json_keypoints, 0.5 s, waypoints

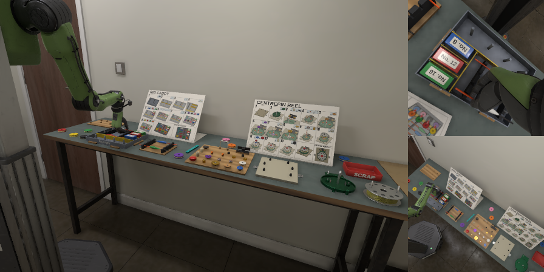R 552 -179 40, 67 -17 -72, -67 27 -69, 1, tips 15 38 124, 24 54 125, 6 54 125, -10 41 60. Base. Camera -706 -748 455, 94 6 -32, 7 -100 3
{"arm": {"points": [471.3, -158.4, 126.2, 559.2, -181.9, 47.3, 545.3, -176.4, 32.9], "thumb": [14.7, 38.2, 123.9], "index": [23.8, 53.7, 125.3], "middle": [6.2, 54.2, 124.7], "ring": [-9.8, 40.9, 60.1]}, "base": [0.0, 0.0, 0.000]}

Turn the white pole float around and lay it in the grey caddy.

{"arm": {"points": [470.6, -157.8, 110.4, 558.6, -181.3, 31.6, 545.2, -176.0, 17.7], "thumb": [14.7, 43.2, 122.2], "index": [23.7, 52.3, 125.2], "middle": [5.8, 53.0, 124.0], "ring": [-9.8, 40.0, 61.3]}, "base": [0.2, 0.0, -0.001]}
